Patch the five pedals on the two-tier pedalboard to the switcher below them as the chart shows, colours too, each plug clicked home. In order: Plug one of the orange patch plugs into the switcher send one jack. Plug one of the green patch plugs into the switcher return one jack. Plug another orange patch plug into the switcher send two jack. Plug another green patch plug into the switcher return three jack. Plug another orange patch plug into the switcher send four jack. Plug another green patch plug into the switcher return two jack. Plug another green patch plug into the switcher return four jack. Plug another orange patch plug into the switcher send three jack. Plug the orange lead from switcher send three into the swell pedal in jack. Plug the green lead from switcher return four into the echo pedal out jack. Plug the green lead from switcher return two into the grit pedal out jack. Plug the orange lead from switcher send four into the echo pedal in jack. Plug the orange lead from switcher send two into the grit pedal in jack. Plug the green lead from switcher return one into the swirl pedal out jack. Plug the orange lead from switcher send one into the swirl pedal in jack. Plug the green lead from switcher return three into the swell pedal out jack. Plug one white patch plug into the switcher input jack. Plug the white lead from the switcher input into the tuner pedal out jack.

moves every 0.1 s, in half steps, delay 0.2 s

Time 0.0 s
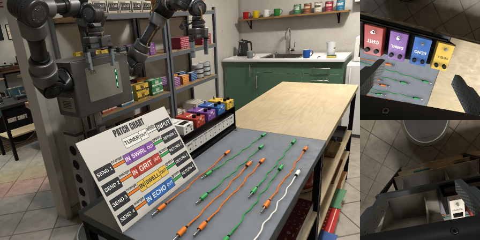C518 R413538564500600500559500581110e372477515 L522540612500600500559500581110e483477662

hold
B501500502
B502500508
B505500516
B507500525
L503502503 B510500533
B512500541
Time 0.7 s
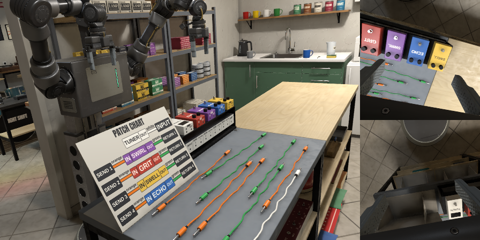C518 R417538564500600500555500583110e378477514 L524540617500600500555500583110e483477665

L502500502 B514501549
B515501555
R502500502 B517501560
L500500502 B520501565
L502500502 B521501571
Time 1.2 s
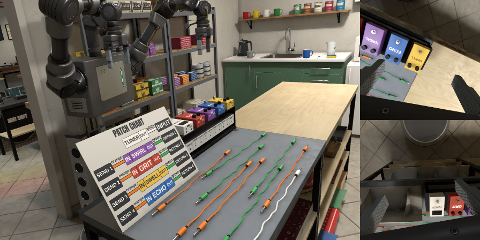C518 R435538569500600500539500592110e406477513 L530540641500600500539500592110e482477681

B522502575
B523502581
L499500504 B524502582
R499498504 B524502582
B525502585
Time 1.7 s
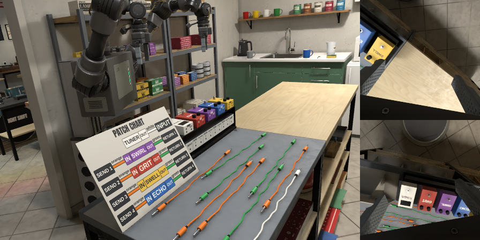C518 R461538584500600500512500599110e449477521 L532540680500600500512500599110e474477704

B525502584
B525502584
B525502583
B524502581
B523502578
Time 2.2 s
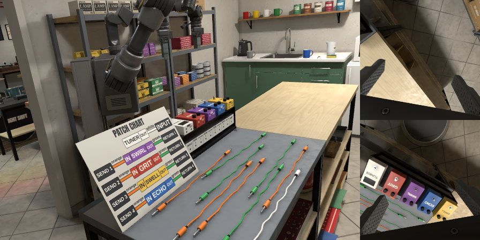C518 R483538607500600500481500598110e491477544 L522540720500600500481500598110e459477726

B521502574
L497498497 B520502570
B519502564
B517501558
B516501552
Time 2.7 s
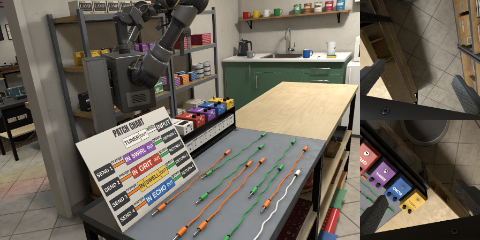C518 R496538632500600500456500590110e520477573 L503540751500600500456500590110e440477740

L500500498 B513501545
B511501538
R499500496 B509501531
B507501522
L500498498 B504501514
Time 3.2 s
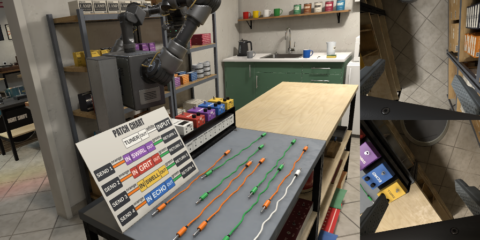C518 R500538648500600500442500581110e533477594 L488540767500600500442500581110e428477746

L503498497
hold
hold
hold
hold
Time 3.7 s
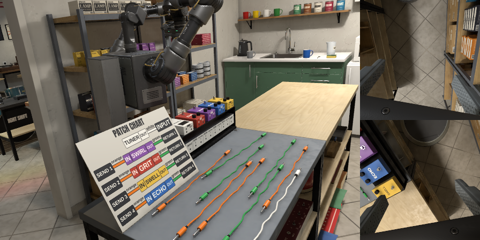C518 R500538650500600500440500580110e535477597 L486540769500600500440500580110e427477746

hold
hold
hold
B500500500
R500510500e500510500 L500510500e500510500
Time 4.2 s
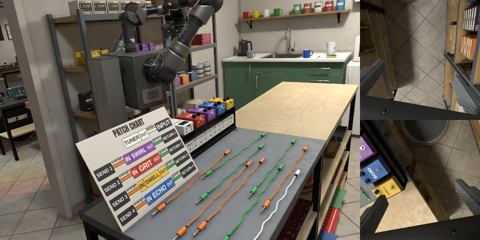C518 R500538650500600500440500580110e535477597 L486540769500600500440500580110e427477746

R500526500e500526500 L500526500e500526500
R500536500e500536500 L500536500e500538500
R500532500e498534500 L500534500e500534498
R500520500e498520500 L500520500e500520498
hold
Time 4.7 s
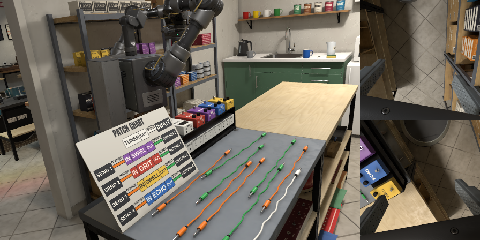C518 R500544650500600500440500580110e535483597 L486546769500600500440500580110e427483746

hold
hold
hold
hold
hold
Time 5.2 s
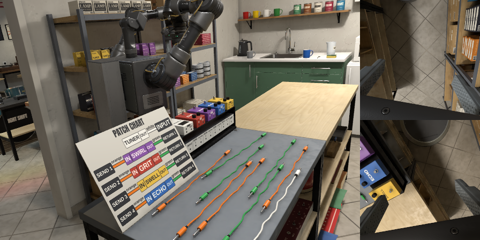C518 R500545650500600500440500580110e535484597 L486547769500600500440500580110e427484746

R500500500502502502500
R502500500503506507500
R506502501501510513500
R510502502502514517500
R512504503503520521500
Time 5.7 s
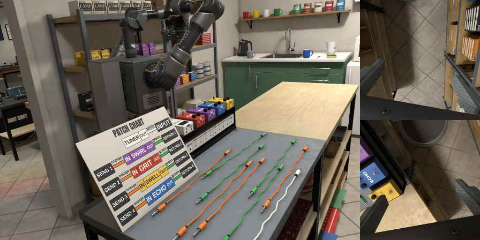C518 R501545650496600501443497582110e537486596 L486547769500600500440500580110e427484746

R516504504503524525500e549548482
R518506502504528530500e556558480
R524506503503532533500e558566472
R531508501500538537500e557572464
R535510500499542541500e556582459
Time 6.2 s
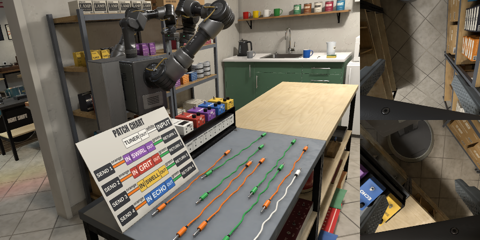C518 R505546651473596507465484592110e550498591 L486547769500600500440500580110e427484746

R540512497496546544500e554592451
R548516495493550548500e548598443
R556520490491552549500e539600437
R563526485486558552500e531608427
R570532479481560555500e520608420
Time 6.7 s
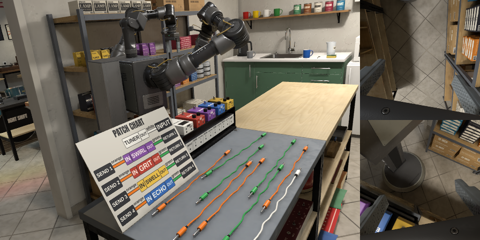C518 R516550651443580520512485598110e563521578 L486547769500600500440500580110e427484746

R576540470479564557500e506608411
R580548463475564558500e493602402
R581554451470566559500e477594403
R581560440468566558500e463584399
R580566428464568560500e448570394
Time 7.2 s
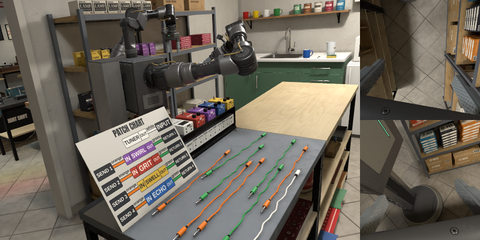C518 R536561643427553543562524575110e564548556 L486547769500600500440500580110e427484746

R576570417462568559500e436550391
R573570404460568559500e425532395
R565568394459566556500e422514402
R558566382455566555500
R549560376453566553500
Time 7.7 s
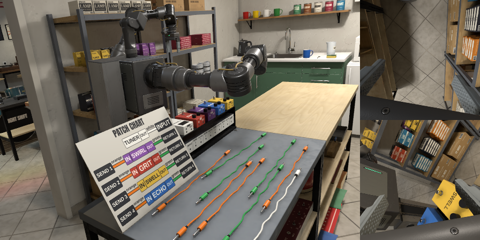C518 R556578621438537570563576516110e548559529 L486547769500600500440500580110e427484746

R542552370454564551500e415456430
R532540368454562547500e418442445
R526526368455560545500e425426460
R519514369454558541500e430414472
R513506378454556541500e441408487
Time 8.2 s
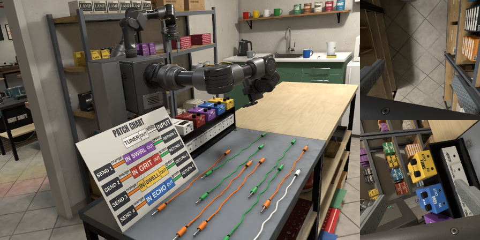C518 R567590588464547581516588456110e527547511 L486547769500600500440500580110e427484746

R508504383451558544500e453408500
R502504390452558549500e465414509
R498502399454558547500e475418519
R496496407455556543500e482420525
R497490415456554539500e489424532
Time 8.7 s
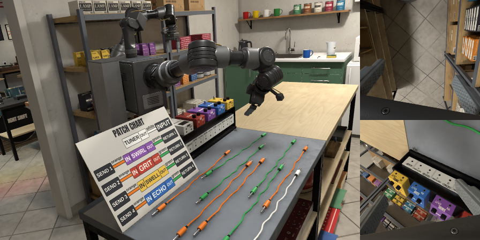C518 R569591558481569570456558431110e516525511 L486547769500600500440500580110e427484746

R498482426462550532500e494430536
R500478436465544527500e498438536
R500476445468540524500e502442537
R500476453471536520500e504452536
R501478461474532517500e505460534
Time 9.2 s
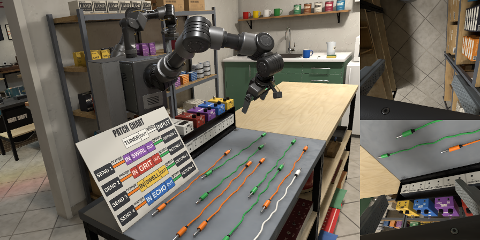C518 R570587540486585551418519446110e514508520 L486547769500600500440500580110e427484746

R503478470479526512500e506466530
R503482476484520509500e504472526
R502486482486516507500
R500492490491510504500
R501494496
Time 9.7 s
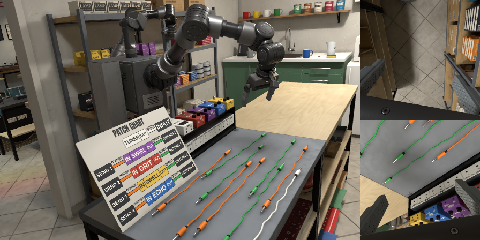C518 R570582532487591538407501464110e515500527 L486547769500600500440500580110e427484746

hold
R498500498500500500500
hold
R500500500
R500500502500502500460
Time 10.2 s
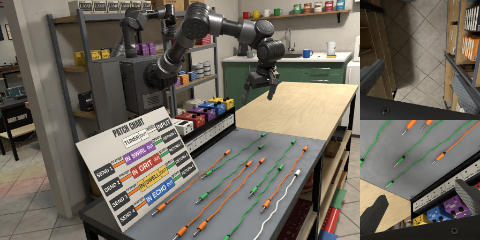C518 R570581532487592537406500466110e515499528 L486547769500600500440500580110e427484746

R482510506502510500460
R459522511503522503460
R428546519502530502460
R402568525497534505460e388550425
R395588530494534509460
R401598531491532510467
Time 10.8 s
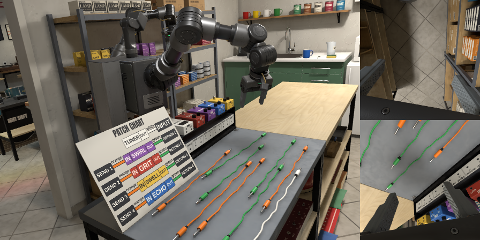C518 R560588534492592539402499482068e499507514 L486547769500600500440500580110e427484746

R419612531496536509500
R438622531503544505500
R461626528513556495500
R482620525518566486500
R496598518519564482500
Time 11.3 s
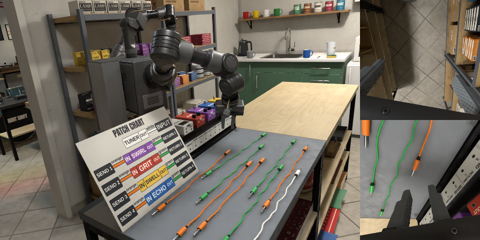C518 R539616542499592539402493516027e481526502 L486547769500600500440500580110e427484746

R504564509514552483500
R507532504507532489500
R504512501501514494500
hold
hold
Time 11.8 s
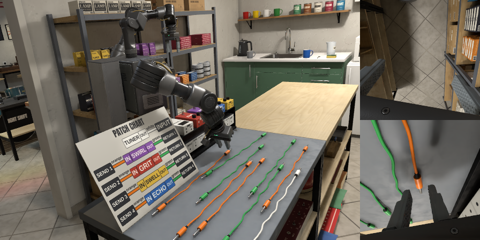C518 R539635545529585544417499555027e468542498 L486547769500600500440500580110e427484746

hold
hold
R505520505500506500500
R511538513500510500500
R513542515500508500500
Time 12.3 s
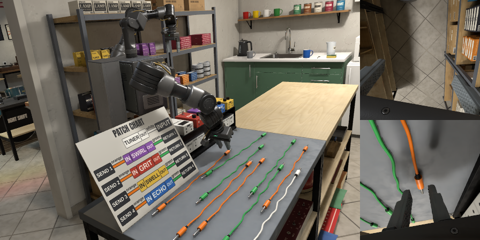C518 R539635545530585544417500556027e468543498 L486547769500600500440500580110e427484746

R511534513
R506520508
R501508504
R500502502
hold
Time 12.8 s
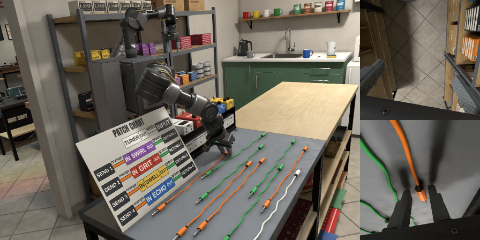C518 R541643548532585543420500560027e472549497 L486547769500600500440500580110e427484746

R500500500
hold
hold
R500500500500500500472
hold
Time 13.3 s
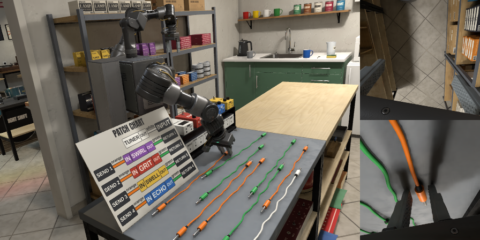C518 R541643548532585543420500560027e472549497 L486547769500600500440500580110e427484746

hold
hold
hold
hold
R500494500
R502484498
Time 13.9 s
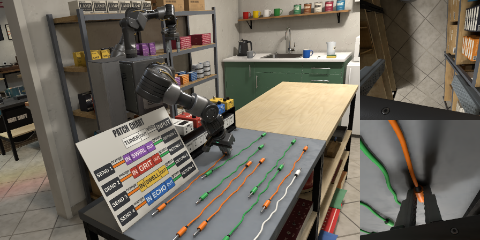C518 R541643548532585543420500560013e472549497 L486547769500600500440500580110e427484746

R503472495502494500500
R505460489506482499500
R505450485514466501500
R504448482522456503500e526474502
R499452479530450505500
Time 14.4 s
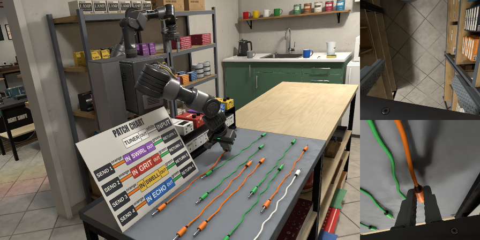C518 R542635546526583550413497549013e473543497 L486547769500600500440500580110e427484746

R494456474533450508500
R487460466530450511500
R480466461524448512500
R470480460516446510500
R457494464509442506500
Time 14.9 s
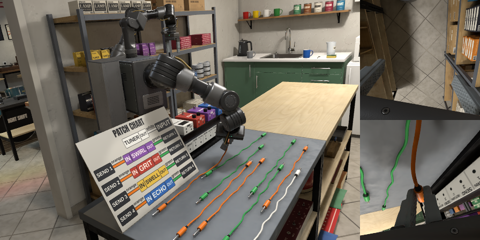C518 R539624537489567573402482501013e491536500 L486547769500600500440500580110e427484746

R448508476500438500500
R443518491492432492500
R443524508487428483500
R447524517485426474500
R454522520487432468500
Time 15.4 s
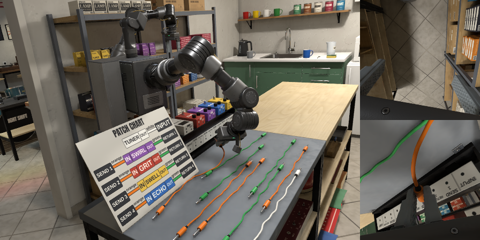C518 R527627534455572554416487447013e514525510 L486547769500600500440500580110e427484746

R464520525491442469500
R474516523496460474500
R483510519498478481500
R491506512499492487500
hold
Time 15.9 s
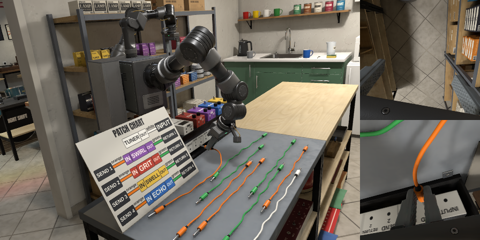C518 R519631539456584532440499420013e513519513 L486547769500600500440500580110e427484746

hold
hold
R492500506
R487500513
R485500513
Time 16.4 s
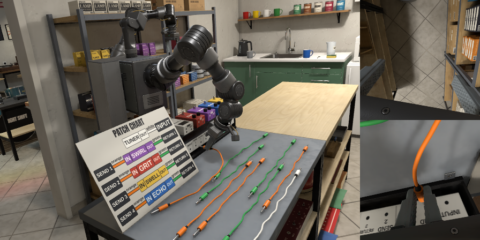C518 R518632540458585532440500420013e511518512 L486547769500600500440500580110e427484746

R485500511
R488500509
R490500508
R492500506
hold
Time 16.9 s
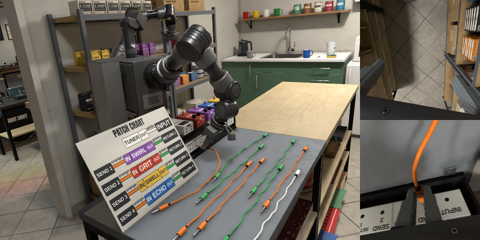C518 R515632543457585531440500420013e510518512 L486547769500600500440500580110e427484746

R500498502
hold
hold
R490500510e493502496
R480500518e489500495
R472500524e483500492
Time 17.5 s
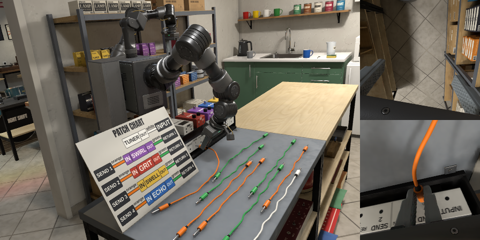C518 R515632543458585531440500420013e510518512 L486547769500600500440500580110e427484746

R470500524502502500500e489500495
R470500524
R477500519
hold
R485500513
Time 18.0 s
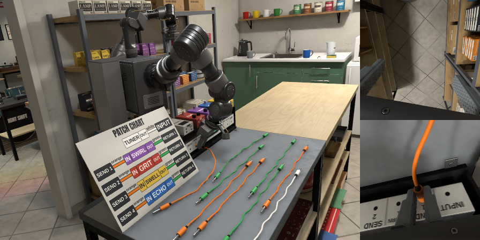C518 R510632546459586531440500420013e507517511 L486547768500600500440500580110e427484746

R492500508
R500498502
R502498500
hold
hold
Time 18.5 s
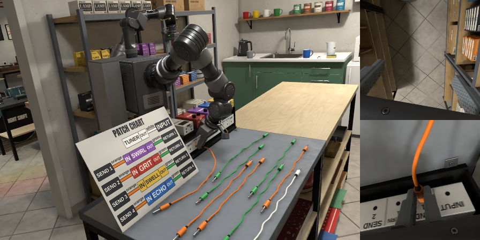C518 R510632546458585532440500420013e508517511 L486547769500600500440500580110e427484746

R502498500500500502515
hold
hold
hold
R500500500
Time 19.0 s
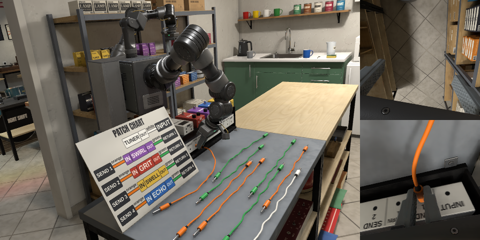C518 R511631546457585531440499420028e508517511 L486547769500600500440500580110e427484746

hold
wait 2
R510492494
R522484484500502498500
R544476477498514498500
R561470477495528495500
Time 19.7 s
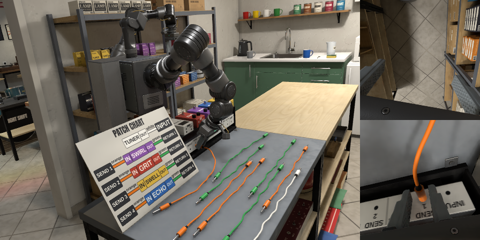C518 R512630545458585532440500420028e508516512 L486547769500600500440500580110e427484746

R575472478488542491500
R580476481480552487500
R583484488476558488500
R586490493474560490500
R586496499477558493500
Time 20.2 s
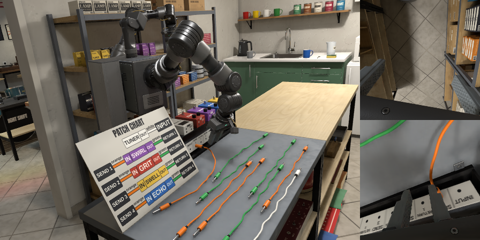C518 R529624540475591534418498443028e502513511 L486547769500600500440500580110e427484746

R587500503480556496500
R586504511488556497500
R583508515496556499500
R581512520507554497500
R581516524513552495500
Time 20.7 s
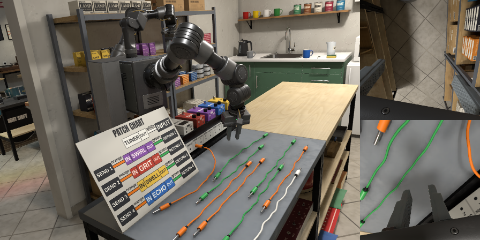C518 R551624542494596526400496491028e507518511 L486547769500600500440500580110e427484746

R578520528520552492500
R577524530525552489500
R571530530524552485500
R561534530522550484500
R542530522515542487500
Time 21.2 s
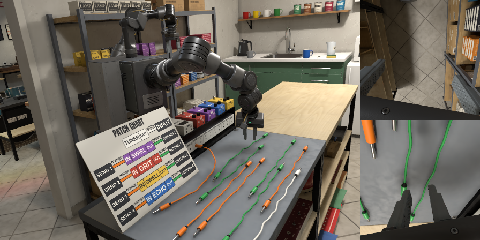C518 R571629549514591540407498537028e510531506 L486547769500600500440500580110e427484746

R524522514510534490500
R509512506
R502504502
R500500500500502500500
hold
